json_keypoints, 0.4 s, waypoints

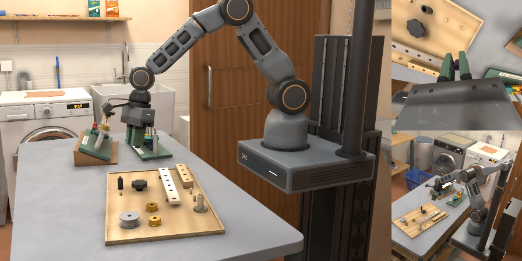R 536 -89 117, 19 9 -98, 40 -91 -1, 13. Base. Camera 804 1060 439, -36 -90 -24, -93 38 0
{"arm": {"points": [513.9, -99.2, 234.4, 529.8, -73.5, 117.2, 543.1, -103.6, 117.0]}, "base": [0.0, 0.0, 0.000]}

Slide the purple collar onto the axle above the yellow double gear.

{"arm": {"points": [457.4, -236.5, 251.0, 476.6, -218.2, 133.5, 484.1, -236.9, 133.6]}}
